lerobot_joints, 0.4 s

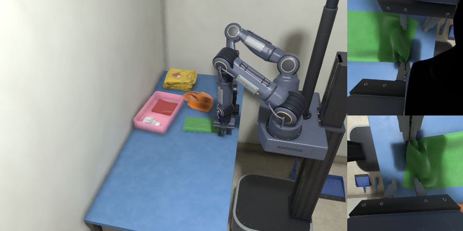R joints 8 66 15 120 -98 33 5, 338 -108 14, -2 2 -100, 100 5 -2, 43. L joints -21 68 -6 115 -25 -3 -44, 350 4 22, 1 -27 -96, -100 -5 0, 2. Torso joints 591. Base. Camera 223 1352 1159, 24 -76 -60, -96 -27 -3
{"right_j1.pos": 7.7, "right_j2.pos": 66.4, "right_j3.pos": 15.3, "right_j4.pos": 119.7, "right_j5.pos": -97.5, "right_j6.pos": 33.1, "right_j7.pos": 5.2, "right_grip.pos": 39, "left_j1.pos": -21.2, "left_j2.pos": 68.0, "left_j3.pos": -6.0, "left_j4.pos": 115.3, "left_j5.pos": -24.7, "left_j6.pos": -2.8, "left_j7.pos": -43.6, "left_grip.pos": 1, "t1.pos": 591.4, "forward.pos": 0.0, "left.pos": 0.0, "turn_left.pos": 0.0}

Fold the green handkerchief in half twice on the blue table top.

{"right_j1.pos": 8.0, "right_j2.pos": 66.6, "right_j3.pos": 15.2, "right_j4.pos": 119.1, "right_j5.pos": -96.7, "right_j6.pos": 32.6, "right_j7.pos": 3.9, "right_grip.pos": 33, "left_j1.pos": -21.2, "left_j2.pos": 68.0, "left_j3.pos": -6.0, "left_j4.pos": 115.3, "left_j5.pos": -24.7, "left_j6.pos": -2.7, "left_j7.pos": -43.6, "left_grip.pos": 0, "t1.pos": 591.2, "forward.pos": 0.0, "left.pos": 0.0, "turn_left.pos": 0.0}
